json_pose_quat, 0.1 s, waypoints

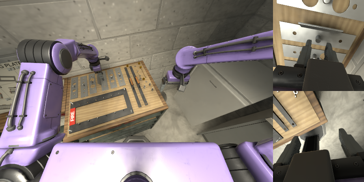R 406 -195 197, 0 0 -100, 0 -100 0, 94. L 620 284 72, 0 0 -100, 95 32 0, 34. Base. Head 0 58. Camera 119 0 631, 53 0 -85, 0 -100 0
{"right": {"position": [0.406, -0.195, 0.197], "rotation": [0.000, -1.000, -0.001, -0.001], "gripper": 0.094}, "left": {"position": [0.620, 0.284, 0.072], "rotation": [0.000, 0.585, 0.811, 0.000], "gripper": 0.034}, "base": [0.000, 0.000, 0.000], "head": [-0.002, 1.012]}

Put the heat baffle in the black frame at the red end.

{"left": {"position": [0.620, 0.284, 0.054], "rotation": [0.000, 0.585, 0.811, 0.002]}, "base": [0.000, 0.000, -0.001], "head": [-0.005, 1.008]}
